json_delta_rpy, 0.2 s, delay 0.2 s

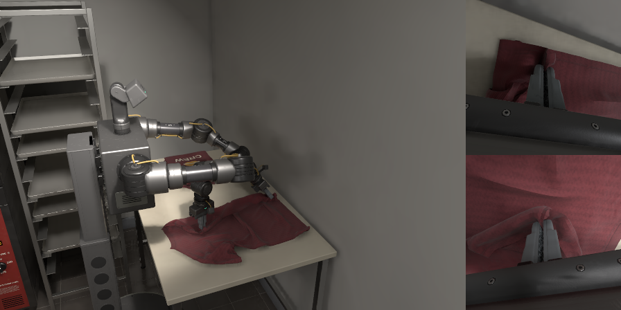R 342 -94 50, -1 3 -100, -90 -43 -1, 3. L 755 57 37, 59 -17 -79, 2 -97 23, 3. Base. Camera -16 -1478 1079, 31 85 -43, 94 -34 1

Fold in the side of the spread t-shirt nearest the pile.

{"right": {"position": {"x": 0.4, "y": 0.1, "z": -1.9}, "grip": 0.05}, "left": {"position": {"x": 0.5, "y": -0.1, "z": -0.6}, "rotation": {"roll": -0.4, "pitch": 0.2, "yaw": 0.1}, "grip": 0.05}}
